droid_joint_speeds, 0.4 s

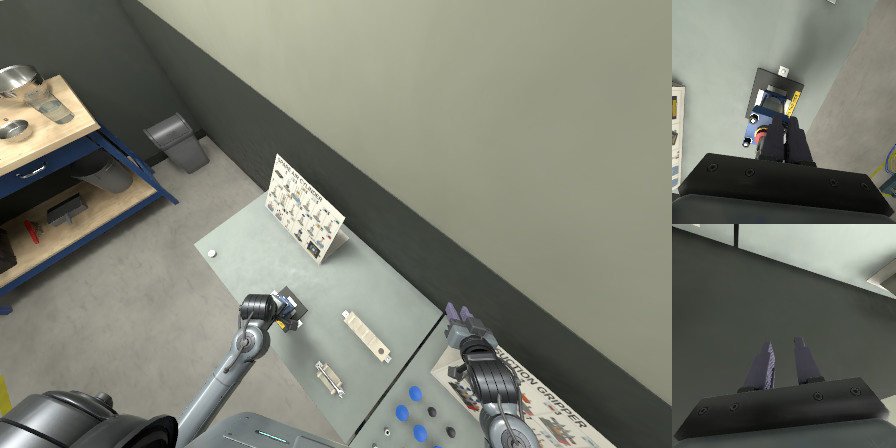R joints -38 12 11 136 -20 -51 26, 363 -300 314, 71 0 -71, 0 100 -1, 30. L joints -34 8 -14 122 30 -87 56, 223 224 170, 0 0 -100, -94 35 0, 9. Torso joints 700. Base. Head 15 64. Camera 220 16 992, 42 11 -90, 26 -97 0

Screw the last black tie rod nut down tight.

[0.00, 0.00, 0.00, 0.00, 0.00, 0.00, 0.00, 0.68, -0.13, -0.18, 0.36, 0.05, -0.99, 0.04, -1.67, 0.93, 0.000, 0.000, 0.000, 0.000, 0.00, 0.00]
